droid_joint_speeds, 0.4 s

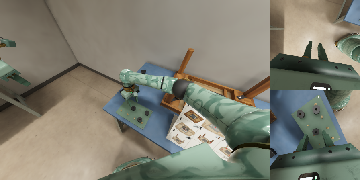R joints 69 14 -77 71 112 -123 -108, 480 -96 106, -24 -11 -96, -43 90 0, 48. L joints 102 59 -82 90 120 -113 24, 555 382 358, 21 5 -98, -67 -72 -18, 21. Torso joints 309. Base. Head -15 50. Camera 152 -20 641, 62 -17 -77, -26 -97 0

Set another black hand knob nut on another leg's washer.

[-0.15, -0.09, 0.03, -0.22, -0.27, 0.19, -0.24, 0.57, 0.00, 0.00, 0.00, 0.00, 0.00, 0.00, 0.00, 0.81, 0.000, 0.000, 0.000, 0.000, 0.00, 0.00]
